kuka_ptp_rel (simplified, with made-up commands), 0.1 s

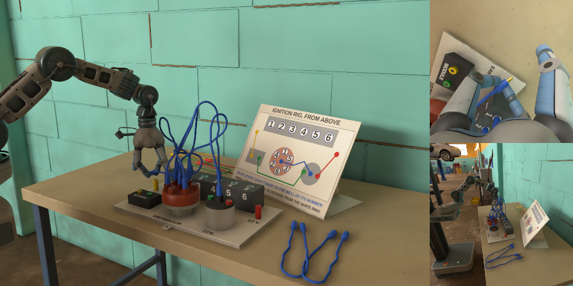R joints -42 57 44 78 4 59 -15, 636 -18 60, -1 -3 -100, 100 -5 0, 10, tips 0 -13 156, 98 0 155, 0 16 157, -109 0 150. Torso joints 575. Base. Camera -203 -1076 529, 71 65 -27, 67 -74 -2

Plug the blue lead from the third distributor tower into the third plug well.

PTP_REL {A1 -0.04, A2 -0.10, A3 0.42, A4 0.05, A5 -0.04, A6 -0.45, A7 0.19}
GRIP(0.0)
SET_thumb({thumb_x 0.0, thumb_y 1.6, thumb_z -1.1})
SET_middle({middle_x 0.0, middle_y -2.5, middle_z -1.9})
